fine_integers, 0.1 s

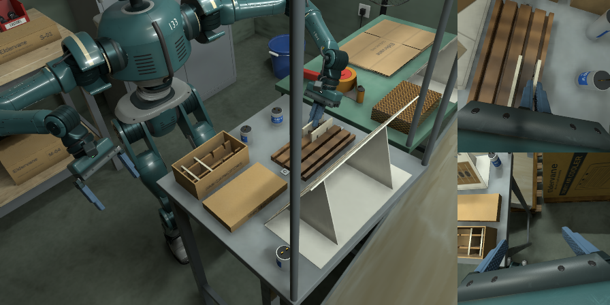R 435 -334 181, 48 17 -86, 31 -95 -1, 110. L 473 316 46, 5 -46 -89, -100 -10 -1, 6. Base. Camera 1169 -436 890, -63 37 -69, 59 80 -11
43542,-33418,18137,-29088,-4643,-7870,11000,47345,31624,4605,20587,-18655,5101,562,0,0,0

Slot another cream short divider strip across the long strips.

43538,-33410,18108,-29090,-4645,-7874,11000,47354,31634,4612,20601,-18654,5111,0,-2,7,1
